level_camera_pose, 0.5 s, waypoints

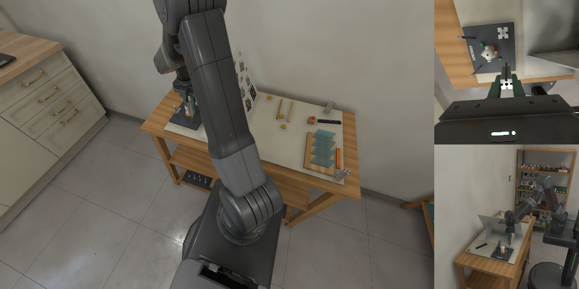R -122 578 618, 0 100 -1, 93 0 -37, 22. Base. Camera 728, 0 82 57, 100 0 0
R470644405500600499593500463022 B500500500

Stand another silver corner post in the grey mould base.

R470658405500600500593500463000
